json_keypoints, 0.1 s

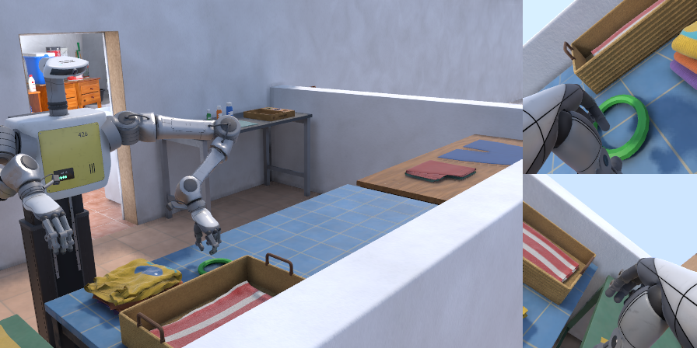R 542 -257 262, 17 0 -98, 98 0 17, 69, tips 12 9 134, 25 93 135, 7 94 135, -12 94 131. L 508 259 53, 0 0 -100, -100 0 0, 24, tips 15 -21 124, 17 -76 123, 7 -47 79, -11 -44 70. Base. Camera 1817 -759 810, -68 68 -28, 71 70 -3
{"right": {"points": [520.9, -257.3, 380.5, 498.1, -257.5, 254.7, 585.4, -257.3, 270.1], "thumb": [11.7, 8.5, 134.0], "index": [24.9, 93.3, 135.5], "middle": [6.7, 93.7, 135.3], "ring": [-11.7, 93.9, 131.3]}, "left": {"points": [507.8, 259.5, 173.4, 485.8, 259.0, 53.5, 529.6, 258.9, 53.4], "thumb": [14.7, -21.5, 124.0], "index": [17.1, -76.2, 123.2], "middle": [7.0, -46.7, 79.0], "ring": [-10.9, -43.7, 70.0]}, "base": [0.0, 0.0, 0.000]}

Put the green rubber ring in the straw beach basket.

{"right": {"points": [520.9, -257.3, 380.5, 498.1, -257.5, 254.6, 585.6, -257.3, 270.1], "thumb": [11.4, 9.1, 133.9], "index": [24.9, 92.9, 135.5], "middle": [6.6, 93.8, 135.4], "ring": [-11.6, 93.5, 131.3]}, "left": {"points": [507.9, 259.2, 171.6, 486.0, 258.7, 51.6, 529.5, 258.6, 51.6], "thumb": [14.7, -22.5, 122.0], "index": [17.1, -75.2, 123.2], "middle": [6.9, -46.7, 80.9], "ring": [-11.1, -43.7, 71.7]}, "base": [0.0, 0.1, 0.000]}
